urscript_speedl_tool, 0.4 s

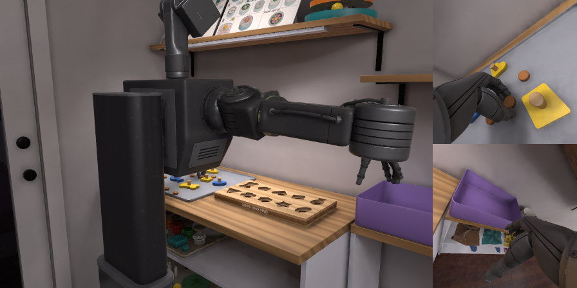R 426 262 883, 0 100 1, 97 0 24, 81, tips 13 -10 103, 18 89 104, 3 90 105, -11 90 102, -24 88 86. L -82 464 1674, 0 100 0, -42 0 -91, 24, tips 13 -20 105, 20 -57 105, 5 -57 105, -8 -33 55, -18 -33 50. Base. Camera 480, 0 18 98, 100 1 0

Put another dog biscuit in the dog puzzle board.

speedl(in_tool([-0.001, 0.000, 0.000, 0.00, 0.00, 0.00]), a=5) # right
rq_move(0) # right
set_thumb([0.000, 0.000, 0.000]) # right
set_index([0.000, 0.000, 0.000]) # right
set_middle([0.000, 0.000, 0.000]) # right
set_ring([0.000, 0.000, 0.000]) # right
set_little([0.000, 0.000, 0.000]) # right
speedl(in_tool([0.001, 0.001, 0.000, 0.00, 0.00, 0.00]), a=5) # left
rq_move(238) # left
set_thumb([0.001, -0.027, -0.007]) # left
set_index([-0.002, 0.009, -0.002]) # left
set_middle([0.000, 0.009, -0.005]) # left
set_ring([0.000, 0.000, -0.008]) # left
set_little([0.002, 0.000, -0.005]) # left
set_base([0.000, 0.000, 0.000])
